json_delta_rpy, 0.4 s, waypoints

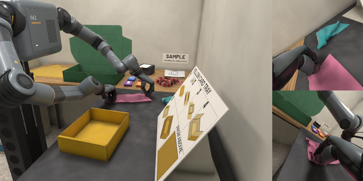R 381 125 17, 12 35 -93, 32 87 37, 0, tips 17 44 122, 24 52 125, 6 49 124, -13 48 121. L 587 219 28, -2 -1 -100, -97 -23 2, 0, tips 16 -45 121, 24 -53 124, 6 -52 123, -13 -49 121. Base. Camera 680 -813 444, -14 92 -35, 99 16 1

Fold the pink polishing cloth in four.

{"right": {"position": {"x": 0.3, "y": 0.0, "z": -1.7}, "rotation": {"roll": -0.1, "pitch": 0.0, "yaw": 0.0}, "thumb": {"thumb_x": 2.5, "thumb_y": 14.3, "thumb_z": -6.0}, "index": {"index_x": -1.0, "index_y": -9.9, "index_z": -4.2}, "middle": {"middle_x": 0.0, "middle_y": -5.0, "middle_z": -2.7}, "ring": {"ring_x": -0.4, "ring_y": -0.1, "ring_z": 0.0}}, "left": {"position": {"x": -1.0, "y": -0.8, "z": 12.8}, "thumb": {"thumb_x": 2.1, "thumb_y": -10.1, "thumb_z": -4.0}, "index": {"index_x": -1.0, "index_y": 9.7, "index_z": -3.8}, "middle": {"middle_x": 0.0, "middle_y": 2.8, "middle_z": -1.3}, "ring": {"ring_x": -0.2, "ring_y": -0.2, "ring_z": -0.1}}}
